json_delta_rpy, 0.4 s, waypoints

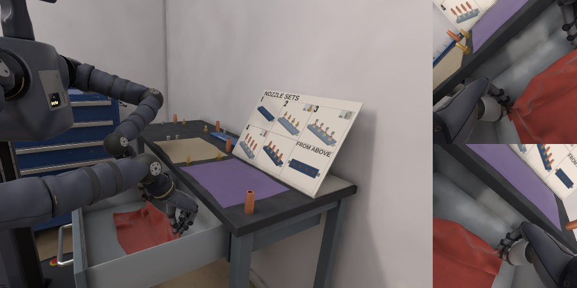R 491 -231 712, -9 -4 -100, 92 38 -9, 0, tips 16 38 126, 24 52 126, 8 50 127, -10 43 56, -22 42 51. L 384 -39 704, -9 -3 -100, -92 -37 9, 0, tips 14 -39 125, 24 -49 125, 7 -51 125, -10 -43 56, -22 -42 51. Base. Camera 496 -831 1147, 15 94 -30, 99 -14 3

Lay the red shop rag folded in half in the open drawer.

{"right": {"position": {"x": 12.9, "y": 5.6, "z": -30.4}, "rotation": {"roll": 1.6, "pitch": -3.5, "yaw": 0.0}, "thumb": {"thumb_x": 1.5, "thumb_y": 20.7, "thumb_z": -7.1}, "index": {"index_x": -2.3, "index_y": -7.6, "index_z": -3.1}, "middle": {"middle_x": -2.8, "middle_y": -11.0, "middle_z": -5.4}, "ring": {"ring_x": -0.4, "ring_y": -0.2, "ring_z": -0.4}, "little": {"little_x": 0.4, "little_y": 0.0, "little_z": -0.1}}, "left": {"position": {"x": 11.3, "y": 4.5, "z": -25.7}, "rotation": {"roll": 1.5, "pitch": -3.7, "yaw": -0.1}, "thumb": {"thumb_x": 2.7, "thumb_y": -23.8, "thumb_z": -9.5}, "index": {"index_x": -3.2, "index_y": 9.6, "index_z": -4.3}, "middle": {"middle_x": -1.0, "middle_y": 9.7, "middle_z": -4.8}, "ring": {"ring_x": -0.1, "ring_y": -0.3, "ring_z": -0.3}, "little": {"little_x": 0.5, "little_y": 0.2, "little_z": -0.1}}, "base": {"forward": 0.0, "left": 0.0, "turn_left": 0.1}}
